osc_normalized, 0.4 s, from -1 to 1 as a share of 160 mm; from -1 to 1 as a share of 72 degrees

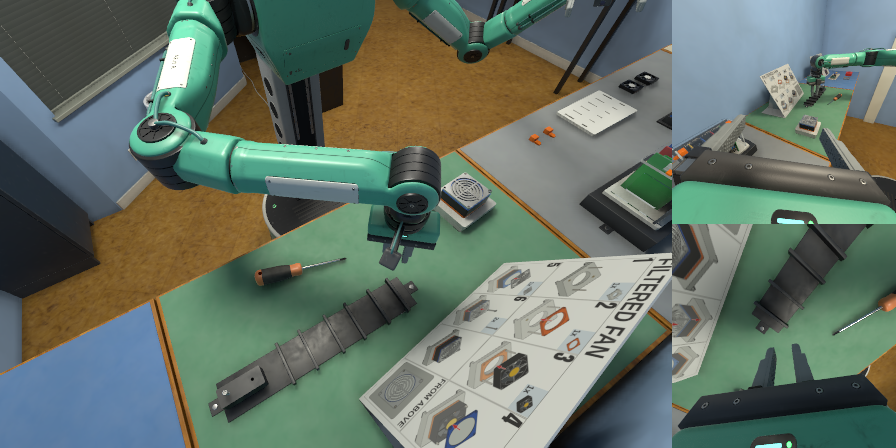R 694 -173 104, 1 1 -100, -69 -73 -1, 24. L 542 466 324, 52 -83 -18, -85 -48 -23, 110. Base. Camera 884 -405 630, -49 27 -83, 53 85 -4

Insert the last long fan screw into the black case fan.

[0.051, -0.579, 0.000, -0.001, 0.003, 0.283, 0.57, 0.000, 0.000, 0.000, 0.000, 0.000, 0.000, -1.00, 0.000, 0.000, 0.000]
